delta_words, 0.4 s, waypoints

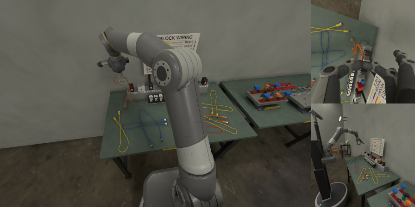R -233 459 676, -12 93 35, -28 -37 88, 0, tips 0 -13 159, 30 95 177, 0 6 161, -30 95 177. Base. Head -8 47. Camera 815, 0 73 68, 100 0 0

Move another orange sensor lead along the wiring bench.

R right 20 down 103 near 100 tipnear 4 tipright 4t500516489i500500500m500476482r500500500 B500500500
